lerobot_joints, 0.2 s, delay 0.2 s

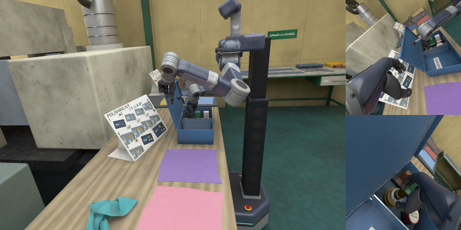R joints -101 39 66 84 -73 -109 98, 325 13 90, 0 0 -100, 26 -96 0, 43, tips 15 18 124, 24 76 125, 6 76 125, -10 41 66, -22 39 60. L joints 86 75 -59 80 117 -105 -67, 381 413 337, 6 -17 -98, -34 92 -18, 55, tips 15 -12 124, 24 -82 125, 6 -82 125, -10 -40 66, -21 -40 60. Torso joints 665. Base. Camera 193 1343 603, 18 -92 -35, -98 -17 -8
{"right_j1.pos": -100.9, "right_j2.pos": 39.2, "right_j3.pos": 66.2, "right_j4.pos": 84.5, "right_j5.pos": -73.3, "right_j6.pos": -108.8, "right_j7.pos": 98.2, "right_grip.pos": 45, "right_thumb_x.pos": 15.3, "right_thumb_y.pos": 17.6, "right_thumb_z.pos": 124.2, "right_index_x.pos": 24.1, "right_index_y.pos": 76.1, "right_index_z.pos": 125.2, "right_middle_x.pos": 6.4, "right_middle_y.pos": 76.0, "right_middle_z.pos": 125.5, "right_ring_x.pos": -10.1, "right_ring_y.pos": 40.7, "right_ring_z.pos": 65.8, "right_little_x.pos": -21.6, "right_little_y.pos": 38.8, "right_little_z.pos": 59.5, "left_j1.pos": 86.2, "left_j2.pos": 75.5, "left_j3.pos": -58.6, "left_j4.pos": 79.5, "left_j5.pos": 116.8, "left_j6.pos": -104.8, "left_j7.pos": -67.3, "left_grip.pos": 57, "left_thumb_x.pos": 14.8, "left_thumb_y.pos": -11.9, "left_thumb_z.pos": 124.4, "left_index_x.pos": 23.7, "left_index_y.pos": -81.7, "left_index_z.pos": 124.9, "left_middle_x.pos": 6.0, "left_middle_y.pos": -81.6, "left_middle_z.pos": 124.9, "left_ring_x.pos": -10.3, "left_ring_y.pos": -40.2, "left_ring_z.pos": 66.3, "left_little_x.pos": -21.2, "left_little_y.pos": -39.5, "left_little_z.pos": 59.9, "t1.pos": 665.2, "forward.pos": 0.0, "left.pos": 0.0, "turn_left.pos": 0.0}

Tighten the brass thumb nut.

{"right_j1.pos": -105.0, "right_j2.pos": 33.9, "right_j3.pos": 64.9, "right_j4.pos": 89.3, "right_j5.pos": -69.5, "right_j6.pos": -105.3, "right_j7.pos": 88.5, "right_grip.pos": 45, "right_thumb_x.pos": 15.8, "right_thumb_y.pos": 17.9, "right_thumb_z.pos": 124.2, "right_index_x.pos": 24.1, "right_index_y.pos": 76.3, "right_index_z.pos": 125.1, "right_middle_x.pos": 6.4, "right_middle_y.pos": 76.1, "right_middle_z.pos": 125.4, "right_ring_x.pos": -10.1, "right_ring_y.pos": 40.8, "right_ring_z.pos": 65.6, "right_little_x.pos": -21.4, "right_little_y.pos": 38.8, "right_little_z.pos": 59.5, "left_j1.pos": 86.2, "left_j2.pos": 75.5, "left_j3.pos": -58.6, "left_j4.pos": 79.7, "left_j5.pos": 116.8, "left_j6.pos": -104.8, "left_j7.pos": -67.2, "left_grip.pos": 57, "left_thumb_x.pos": 14.8, "left_thumb_y.pos": -11.3, "left_thumb_z.pos": 124.5, "left_index_x.pos": 23.7, "left_index_y.pos": -81.9, "left_index_z.pos": 125.0, "left_middle_x.pos": 6.0, "left_middle_y.pos": -81.1, "left_middle_z.pos": 125.2, "left_ring_x.pos": -10.4, "left_ring_y.pos": -40.3, "left_ring_z.pos": 66.4, "left_little_x.pos": -20.8, "left_little_y.pos": -39.5, "left_little_z.pos": 59.9, "t1.pos": 665.2, "forward.pos": -0.1, "left.pos": 0.0, "turn_left.pos": 0.0}
